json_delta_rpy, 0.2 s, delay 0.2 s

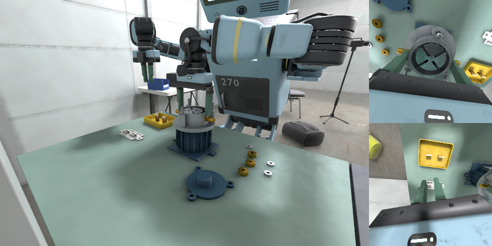R 429 -297 221, -1 0 -100, -30 95 0, 18. L 477 -1 147, 0 -1 -100, 1 -100 1, 104. Base. Camera 915 335 311, -71 -61 -36, -65 76 -1

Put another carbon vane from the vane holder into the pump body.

{"left": {"position": {"x": 0.0, "y": 0.0, "z": -0.5}, "grip": 1.00}}
